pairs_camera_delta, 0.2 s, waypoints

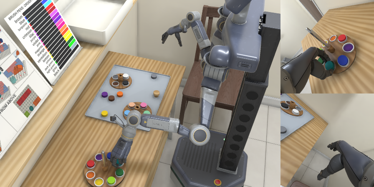R 207 -327 2116, 0 72 70, -95 -22 22, 96, tips 15 -12 123, 21 106 124, 4 106 125, -13 107 122, -28 104 102. L -103 321 1557, 0 72 70, 55 -59 60, 29, tips 15 -23 125, 23 -67 126, 7 -67 126, -10 -42 60, -21 -40 54. Base. Camera 1357, 0 -72 -70

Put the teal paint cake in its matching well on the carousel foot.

R: position x=+0 y=+0 z=+0 rotation rx=-0.1 ry=+0.0 rz=+0.0 | L: position x=+0 y=+1 z=+1 grip=-15 thumb thumb_x=+0 thumb_y=-2 thumb_z=+0 index index_x=+0 index_y=+1 index_z=+0 middle middle_x=+0 middle_y=+1 middle_z=+0 ring ring_x=+0 ring_y=+0 ring_z=+0 little little_x=+0 little_y=+0 little_z=+0 | base forward=+0 left=+0 turn_left=+0.0
